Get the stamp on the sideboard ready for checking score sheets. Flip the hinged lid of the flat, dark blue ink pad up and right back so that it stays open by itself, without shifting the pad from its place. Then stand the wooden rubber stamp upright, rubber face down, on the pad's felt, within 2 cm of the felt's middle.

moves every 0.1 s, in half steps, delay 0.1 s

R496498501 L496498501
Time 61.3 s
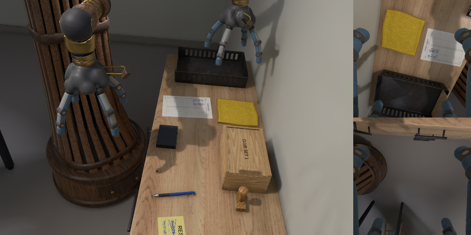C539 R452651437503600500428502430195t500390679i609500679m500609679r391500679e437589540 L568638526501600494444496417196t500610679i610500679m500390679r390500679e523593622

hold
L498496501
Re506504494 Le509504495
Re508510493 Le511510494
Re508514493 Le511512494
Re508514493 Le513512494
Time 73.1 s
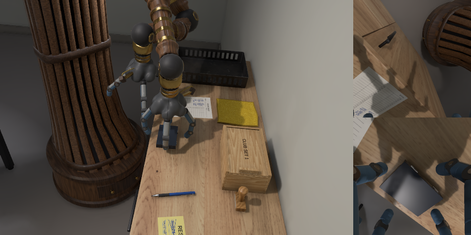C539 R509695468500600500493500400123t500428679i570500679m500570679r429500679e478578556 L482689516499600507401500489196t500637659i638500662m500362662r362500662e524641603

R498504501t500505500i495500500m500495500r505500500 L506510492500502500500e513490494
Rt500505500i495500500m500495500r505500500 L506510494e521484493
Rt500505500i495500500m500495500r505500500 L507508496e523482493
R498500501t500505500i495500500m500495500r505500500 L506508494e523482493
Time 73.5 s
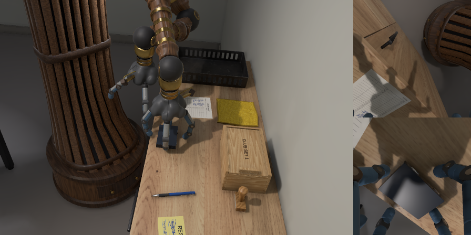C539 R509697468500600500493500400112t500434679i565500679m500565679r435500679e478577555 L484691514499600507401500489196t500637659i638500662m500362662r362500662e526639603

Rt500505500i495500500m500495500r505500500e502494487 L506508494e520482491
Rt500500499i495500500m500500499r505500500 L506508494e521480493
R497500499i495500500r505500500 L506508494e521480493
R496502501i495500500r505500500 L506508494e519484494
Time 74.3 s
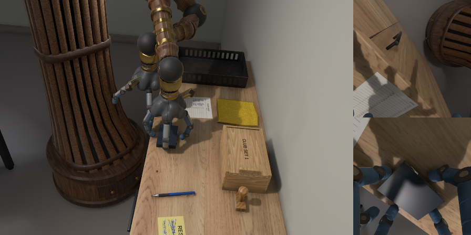C539 R509698468500600500493500400109t500436678i553500679m500564679r448500679e478576554 L489696512499600507401500489196t500637659i638500662m500362662r362500662e533633600

Ri495500500r506500500 L510508497
Ri495500500r506500500 L510508497
Ri495500500r506500500 L508506498
Ri495500500r506500500 L505504496
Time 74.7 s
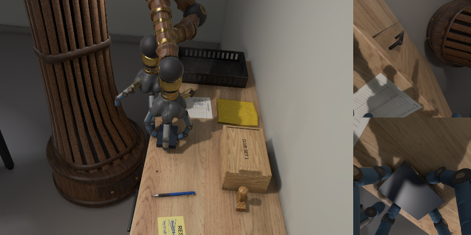C539 R509698468500600500493500400109t500436678i547500679m500564679r454500679e478576554 L491698511499600507401500489196t500637659i638500662m500362662r362500662e533633601

Ri495500500r506500500 L506504498
Rt500501500i497500499m500497499r504500499 L504504499
Rt500511499i485500495m500483497r516500494 L504504499
Rt500520496i473500489m500471493r527500488 L502502499
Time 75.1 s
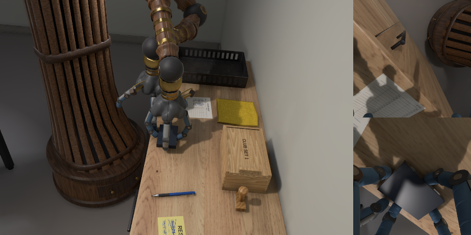C539 R509698468500600500493500400108t500436678i545500679m500563679r456500680e478576554 L492699510499600507401500489196t500637659i638500662m500362662r362500662e533633601

Rt500524494i467500485m500466490r533500484
hold
Rr532500485
hold
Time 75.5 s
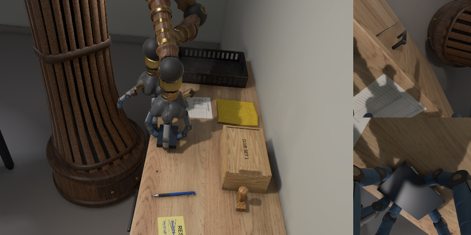C539 R509698468500600500493500400103t500438678i543500679m500561678r458500678e478576554 L493699510499600507401500489196t500637659i638500662m500362662r362500662e533633601

R498498501501500502500 L500498500
R498496501501500508500 L506498498
R496494499501500510500 L516500497
R492496501501500510500 L525500498
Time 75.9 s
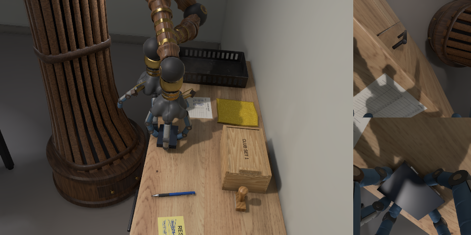C539 R509698468498600500493500400103t500438678i543500679m500561678r458500678e478576554 L494699510499600507401500489196t500637659i638500662m500362662r362500662e534632601

R487496500501500508500 L521498500
Re501500489 L513498500
Li501495499
R492498501501500502500 Li502495499
